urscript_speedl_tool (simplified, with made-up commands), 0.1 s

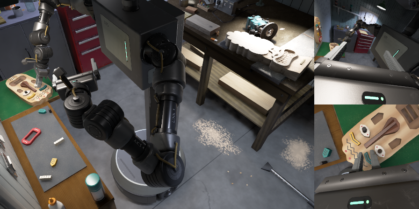R -693 979 1065, -37 90 -24, -54 0 84, 22. L -264 507 629, -30 7 95, 95 -12 30, 110. Base. Camera 1056, 0 74 68, 100 0 0

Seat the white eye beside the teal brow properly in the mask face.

right: speedl(in_tool([0.011, 0.029, -0.017, -0.37, 0.01, 0.60]), a=5)
right: rq_move(205)
left: speedl(in_tool([0.000, 0.000, 0.000, 0.00, 0.00, 0.00]), a=5)
left: rq_move(0)
set_base([0.000, 0.000, 0.00])
